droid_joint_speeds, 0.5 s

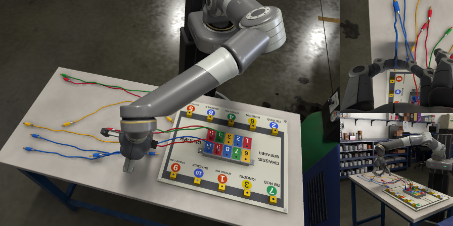R joints 2 68 -69 81 29 82 111, 520 -446 127, -14 -14 -98, -90 44 7, 4, tips 0 -16 158, 30 103 172, 0 11 161, -30 100 174. Torso joints 810. Base. Camera 910 -408 919, -55 12 -83, 22 97 0

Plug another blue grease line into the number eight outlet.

[-0.82, 0.40, -0.44, 0.00, -0.63, 0.11, 0.67, 1.00, 0.000, 0.003, -0.004, 0.000, -0.011, 0.005, 0.000, -0.004, -0.006, 0.000, -0.004, 0.002, 0.003, 0.000, 0.000, 0.000]
